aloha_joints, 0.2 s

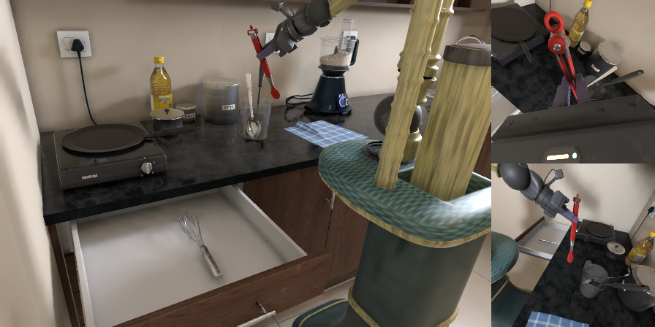R joints -24 -8 0 134 105 0 40, 456 182 472, 74 34 -58, 65 -60 47, 13. Torso joints 674. Camera -502 776 620, 78 -45 -43, -48 -87 4
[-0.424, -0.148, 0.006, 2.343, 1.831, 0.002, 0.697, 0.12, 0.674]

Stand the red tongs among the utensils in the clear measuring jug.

[-0.193, -0.128, 0.151, 2.316, 1.787, 0.087, 0.798, 0.06, 0.674]
